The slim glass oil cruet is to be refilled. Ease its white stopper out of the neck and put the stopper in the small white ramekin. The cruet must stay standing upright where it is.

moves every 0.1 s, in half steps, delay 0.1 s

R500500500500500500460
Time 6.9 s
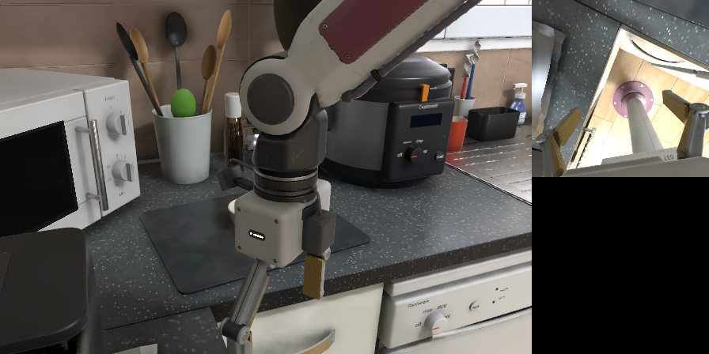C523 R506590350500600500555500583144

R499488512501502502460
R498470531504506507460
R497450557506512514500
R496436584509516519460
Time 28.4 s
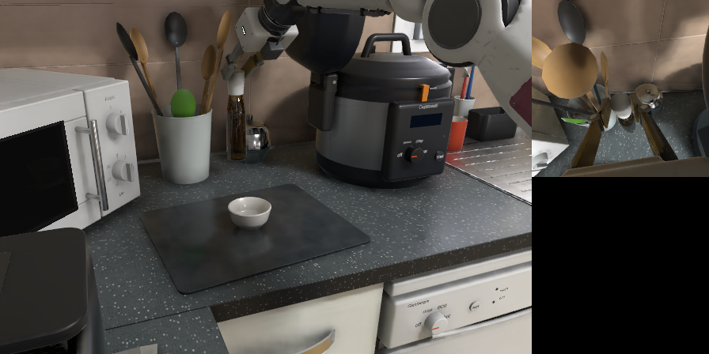C523 R485540492458562567585500553037

R491596494
R499522498
R506438502
R509392505
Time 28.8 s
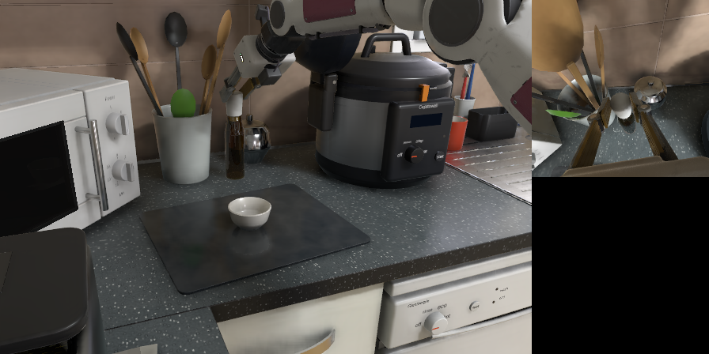C523 R485547492458561567585500553037

R506444502
R498528499
R491602495
R491584495
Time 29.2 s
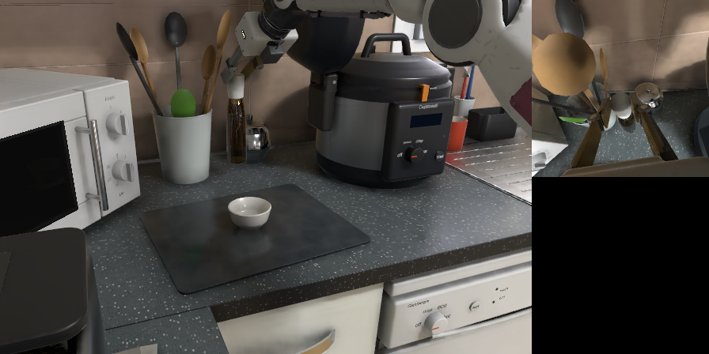C523 R485545492458562567585500553037

R501506498
R508422502
R511396505
R504458501
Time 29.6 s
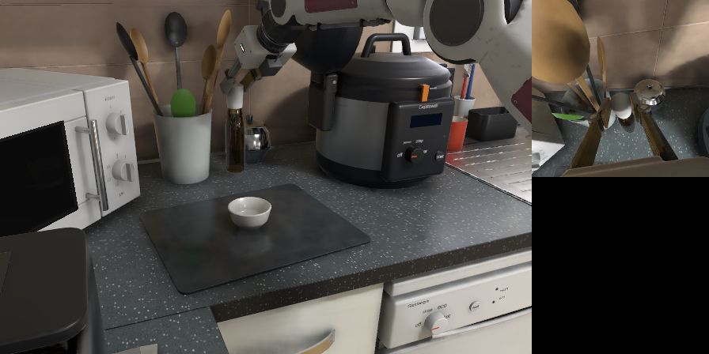C523 R485541492458562567585500553037

R496544499
R489608495
R493570496
R502488499
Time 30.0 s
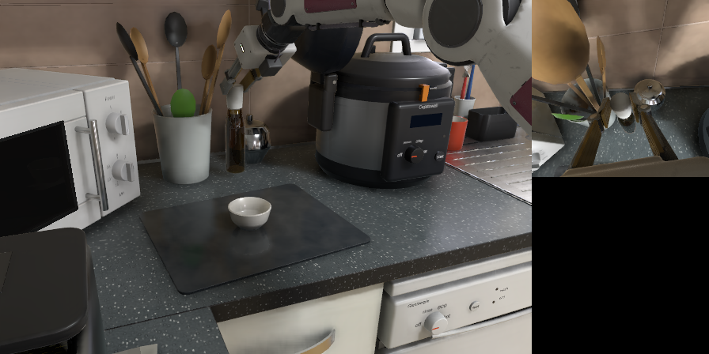C523 R484550492458561567585500553037

R510408503
R509404505
R502476501
R494560498
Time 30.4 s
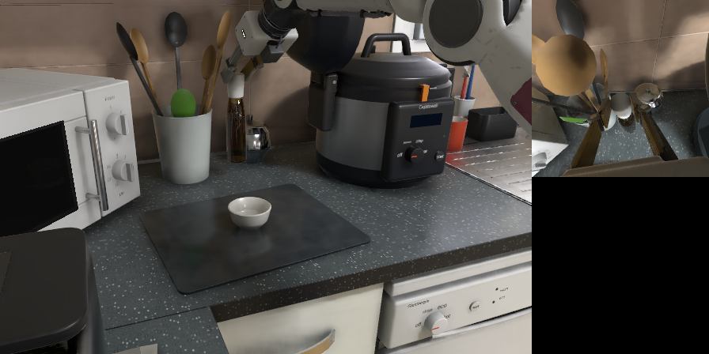C523 R485539492458562567585500553037

R489608495
R495556496
R504472499
R512398503
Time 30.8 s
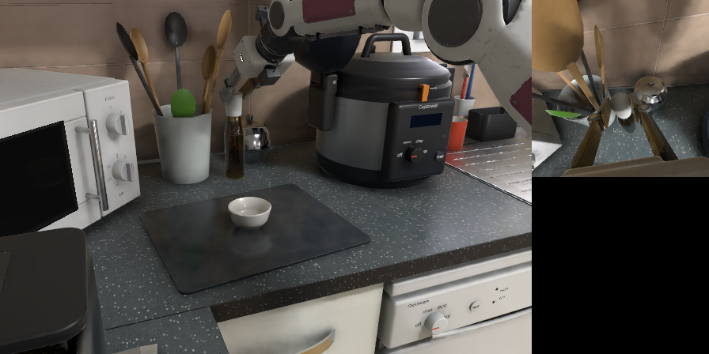C523 R484549492458561567585500553037

R507414504
R498494499
R489568495
R489576493
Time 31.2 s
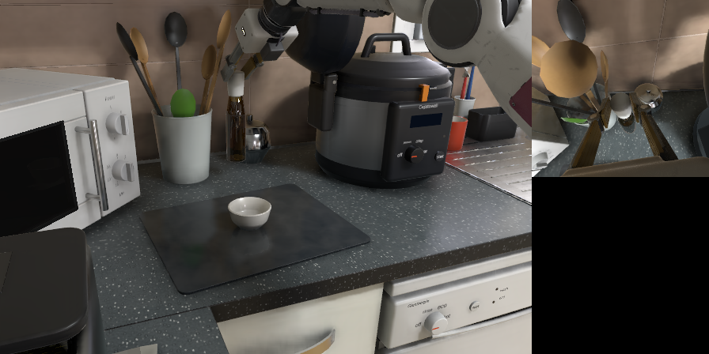C523 R485543492458562567585500553037

hold
hold
hold
R500502500
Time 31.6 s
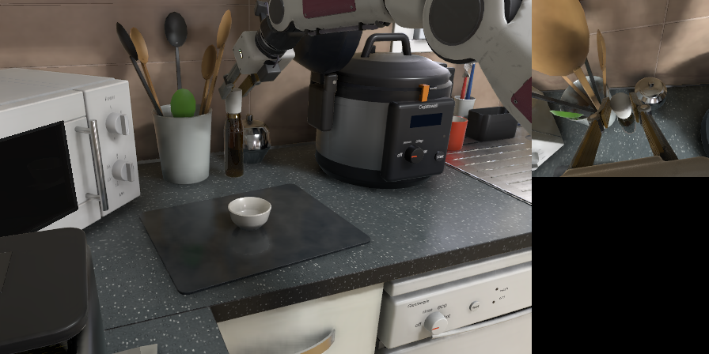C523 R484549491458561567585500553037

hold
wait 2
R500504500500494500500
R500508500500488500500
R502510501500484500500
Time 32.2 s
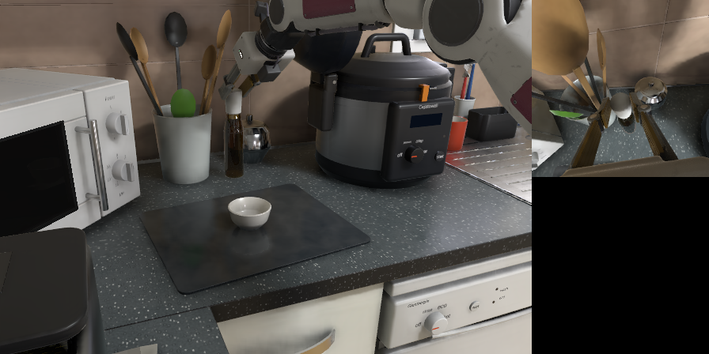C523 R484549491457562566584500554037

R501508502500484500500
R500504500500498500500
R498502499500516500500
R497500497500530500500
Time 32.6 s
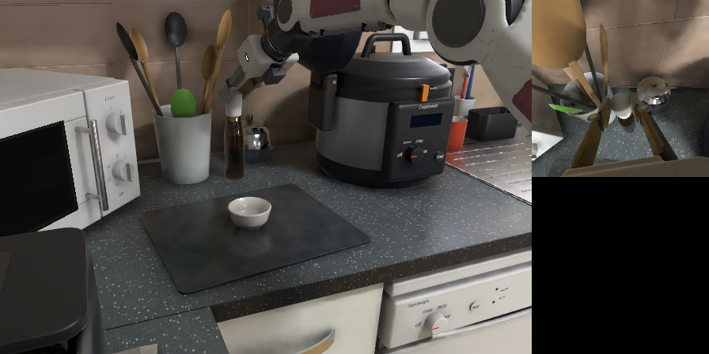C523 R484550492454562564581500559037

R496500499500536500500
R498500499500536500500
R498500499500534500500
R500500500500514500500
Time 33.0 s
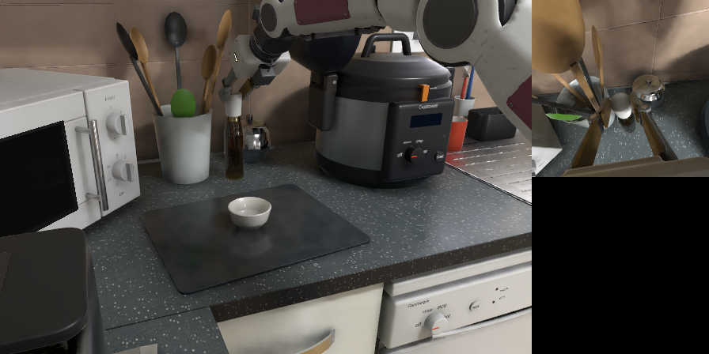C523 R484550491466562571590500543037

R500500500500492500500
R503500503500474500500
R503500503500466500500
R502500501500464500500
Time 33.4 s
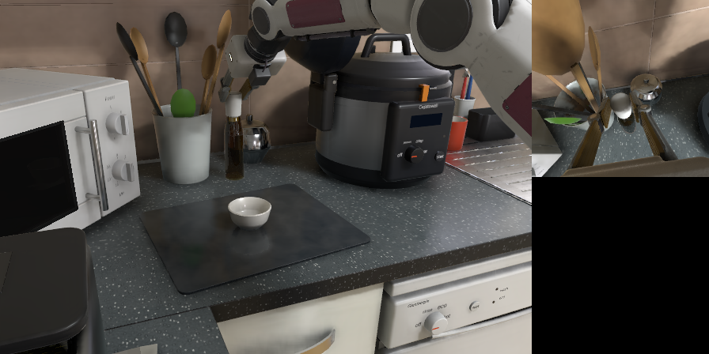C523 R484550491466562571590500543037

R504498501500466500500
R502498501500486500500
R500498500500508500500
R496498499500526500500
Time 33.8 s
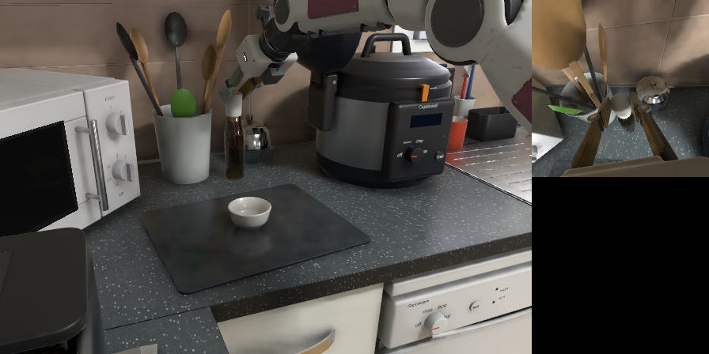C523 R484550492454562564581500558037

R496498499502534501500
R498498499502536501500
R496496499502534501500
R498496499500514500500
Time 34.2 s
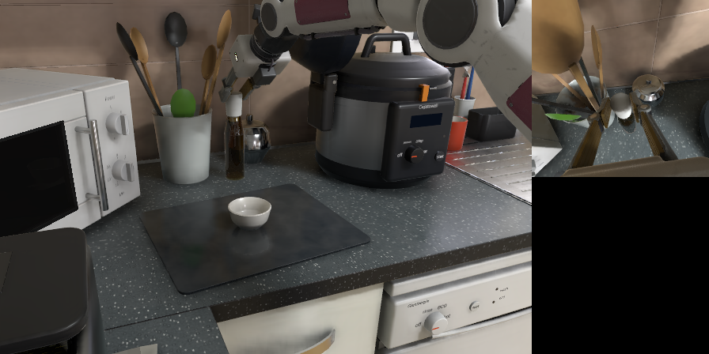C523 R484550491466562571590500543037

R500496500500492500500
R504496501500474500500
R504494501500468500500
R502492501500476500500
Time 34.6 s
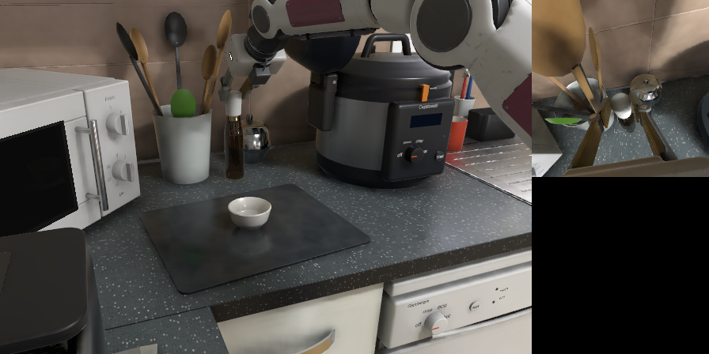C523 R484550491464562570589500546037

hold
R500494500
hold
hold
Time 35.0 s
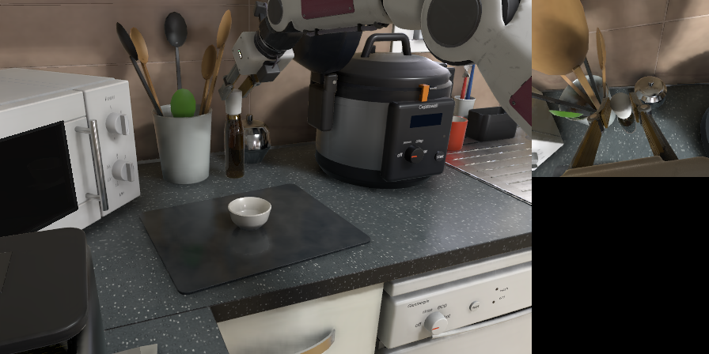C523 R484549491459562567585500553037

hold
R508440500507498504500
R515404500511498507500
R508468500503500503500
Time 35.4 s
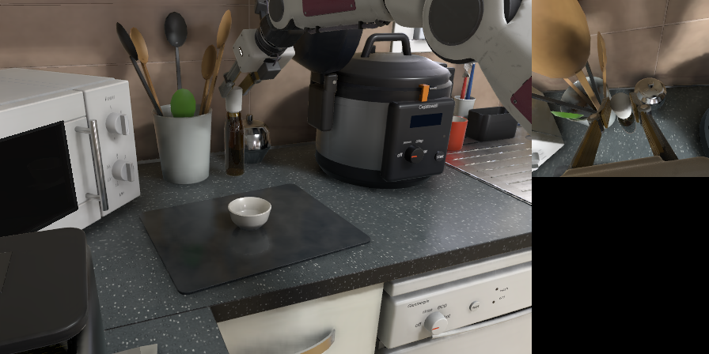C523 R485542492457559568585500553037

R496566501491500495500
R495540503497500497500
R506454500507500504500
R504468499503500503500
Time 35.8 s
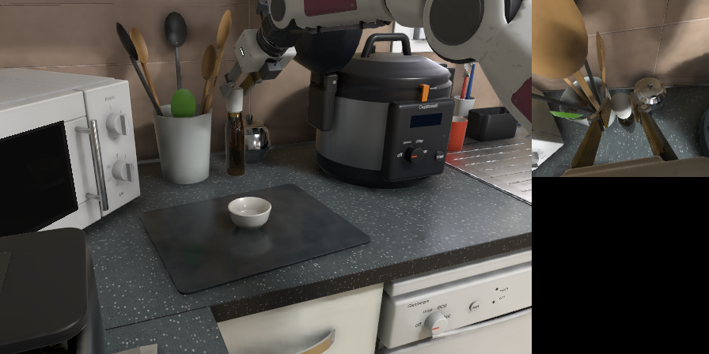C523 R485544492457560568585500553037

R496552499493500496500
R496532501497500497500
R504446499507500504500
R505446497505500504500
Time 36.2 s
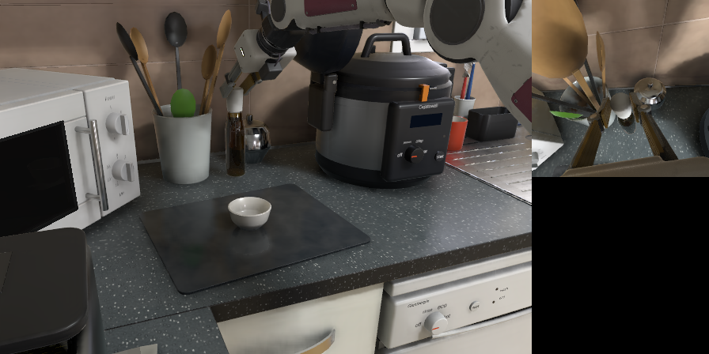C523 R485544492457560568585500553037

R494524498496500499500
R487570501493500496500
R489554501
hold
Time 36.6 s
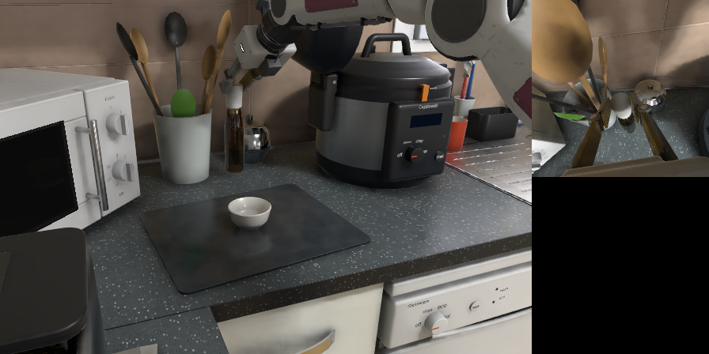C523 R484547492458561567585500553037

hold
hold
hold
R511438499507500504500
R519400499511500507500
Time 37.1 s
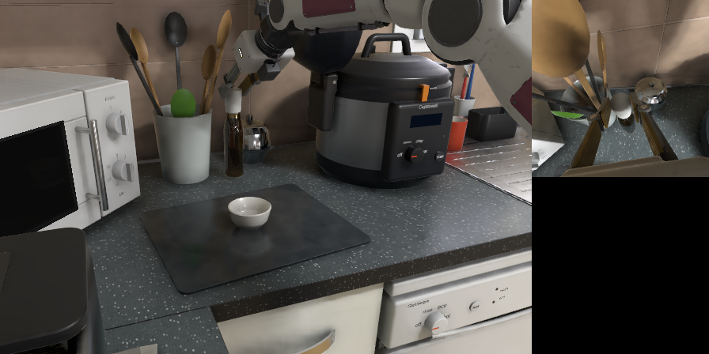C523 R484547492458561567585500553037

R510472501502500501500
R495576503491500494500
R495538503497500497500
R509434498509500505500
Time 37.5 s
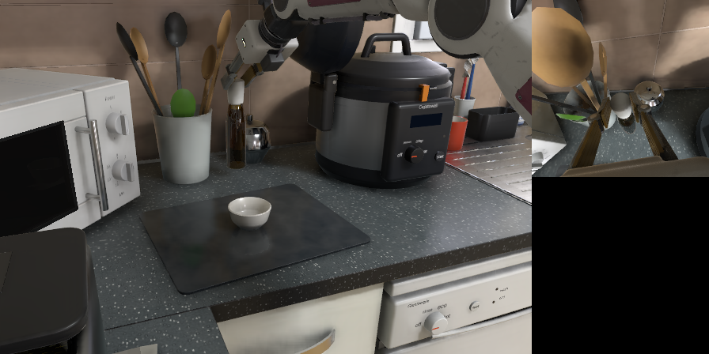C523 R485548492458561567585500553037

R507460498503500503500
R494564498491500495500
R496540501497500497500
R507440498509500505500
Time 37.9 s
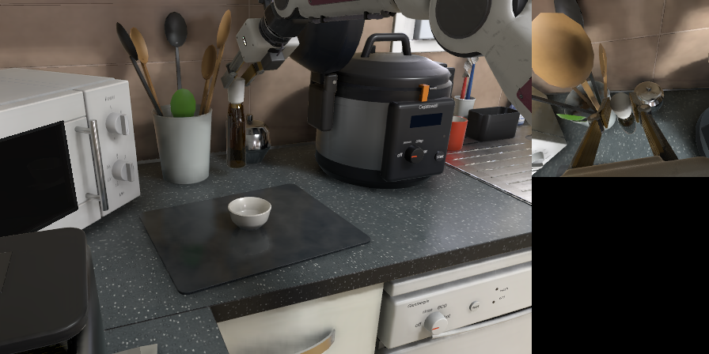C523 R485548492458561567585500553037

R505460497503500503500
R492564500491500495500
R495540503497500497500
R508440500509500505500
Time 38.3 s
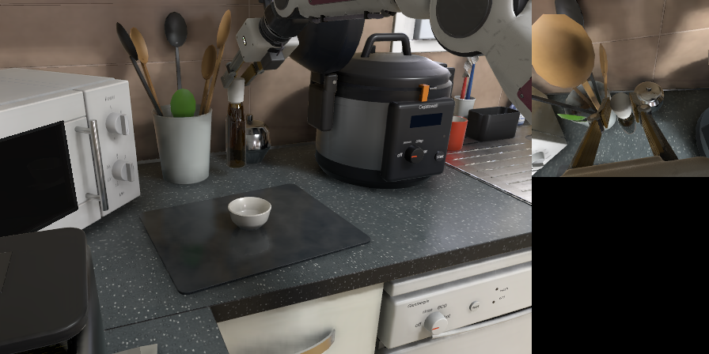C523 R485547492458561567585500553037

R507462498503500503500
R494564500491500495500
R494542500495500496500
R507440498507500504500
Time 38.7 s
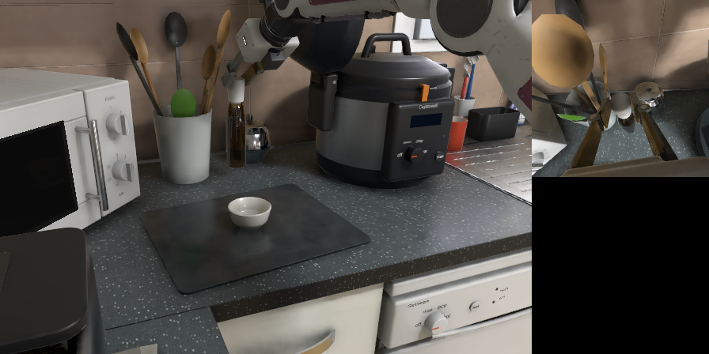C523 R485547492458561567585500553037

R505462497503500503500
R494564500491500495500
R495542503497500497500
R509440498509500505500
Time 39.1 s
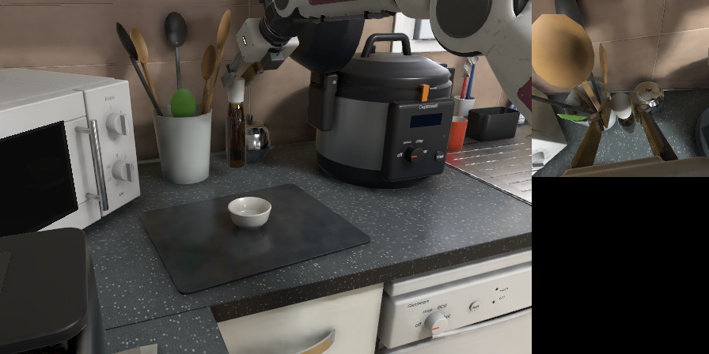C523 R485547492458561567585500553037

R505462497504500501500
R494564500491500495500
R493542502495500496500
R509442498509500505500
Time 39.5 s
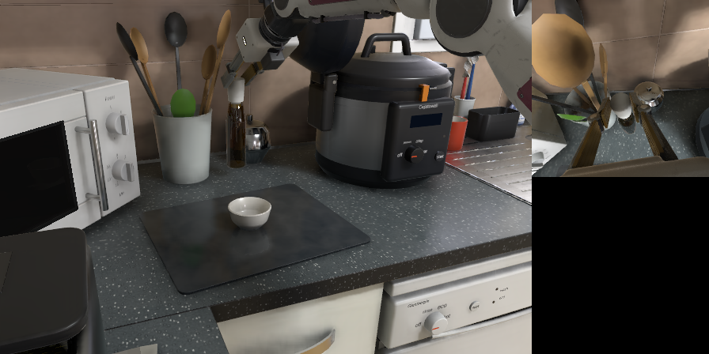C523 R485547492458561567585500553037

R505462497503500503500
R494564500491500495500
R495542503495500496500
R507440498509500505500
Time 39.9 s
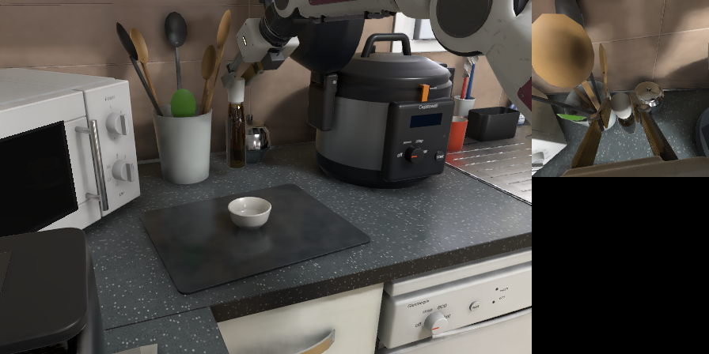C523 R485548492458561567585500553037

R505462497503500503500
R492564500491500495500
R495542503495500496500
R509440498509500505500
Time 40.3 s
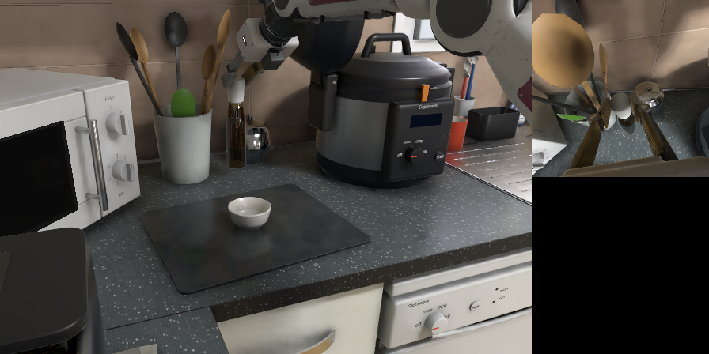C523 R485548492458561567585500553037

R507462496503500503500
R494566498491500495500
R493548502495500496500
R504448499507500504500
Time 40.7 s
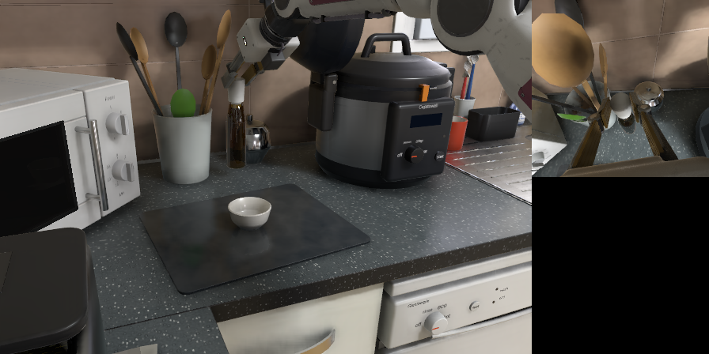C523 R485548492458561567585500553037

R505438497507500504500
R492522498497500497500
R485576500491500494500
R489560501
